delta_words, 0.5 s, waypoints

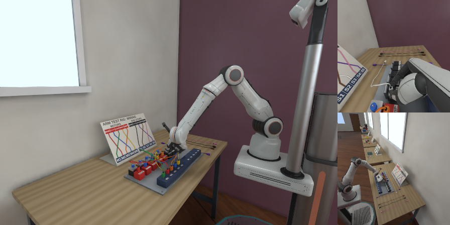R 5 459 1041, -50 76 43, 65 0 76, 0, tips 17 52 177, 23 82 179, 10 64 89, -15 62 79, -31 59 72. Base. Camera 533, 0 19 98, 100 -2 0

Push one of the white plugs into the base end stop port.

R right 14 up 44 near 11 tipaway 0 open 11t503492500i499506499m499500508r500497509l500499506 B500500500
